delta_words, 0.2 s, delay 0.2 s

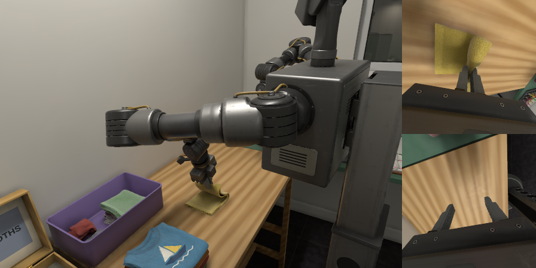R 284 481 1213, -3 100 2, 82 4 -57, 70. L 8 575 896, 20 94 29, 53 -35 77, 8. Base. Camera 662, -2 37 93, 100 4 0

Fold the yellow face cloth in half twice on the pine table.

R right 0 L left 10 down 17 near 14 tipaway 2 tipright 1 close 1
